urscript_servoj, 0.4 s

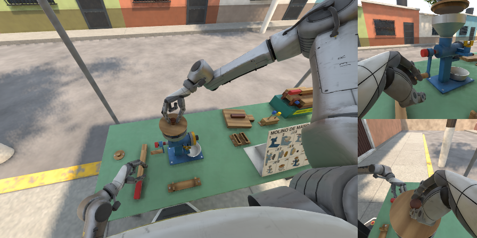R joints 102 58 -124 106 -7 40 118, 475 -63 357, -53 14 -83, 26 97 0, 18, tips 16 34 133, 26 69 135, 6 68 134, -11 47 60. L joints -31 13 -15 136 45 -45 -2, 363 120 121, 17 -67 -72, -93 13 -34, 26, tips 15 -29 134, 26 -71 135, 6 -72 135, -11 -43 71. Torso joints 825. Base. Head -12 49. Camera 130 -16 761, 64 -13 -75, -20 -98 0
servoj([1.7774, 1.0063, -2.1561, 1.8504, -0.1135, 0.7001, 2.0656]) # right
rq_move(211) # right
set_thumb([0.016, 0.034, 0.133]) # right
set_index([0.026, 0.069, 0.135]) # right
set_middle([0.006, 0.068, 0.134]) # right
set_ring([-0.011, 0.047, 0.060]) # right
servoj([-0.5402, 0.2219, -0.2689, 2.3715, 0.7870, -0.7917, -0.0293]) # left
rq_move(191) # left
set_thumb([0.015, -0.029, 0.134]) # left
set_index([0.026, -0.071, 0.135]) # left
set_middle([0.006, -0.072, 0.135]) # left
set_ring([-0.011, -0.043, 0.071]) # left
set_torso([0.825])
set_base([0.000, 0.000, 0.0000])
set_head([-0.2012, 0.8516])

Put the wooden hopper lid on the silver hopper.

servoj([1.7731, 1.0066, -2.1545, 1.8488, -0.1130, 0.6975, 2.0625]) # right
rq_move(249) # right
set_thumb([0.015, 0.061, 0.122]) # right
set_index([0.023, 0.052, 0.129]) # right
set_middle([0.006, 0.055, 0.129]) # right
set_ring([-0.011, 0.046, 0.060]) # right
rq_move(190) # left
set_index([0.026, -0.072, 0.136]) # left
set_ring([-0.011, -0.044, 0.070]) # left
set_head([-0.2001, 0.8525])
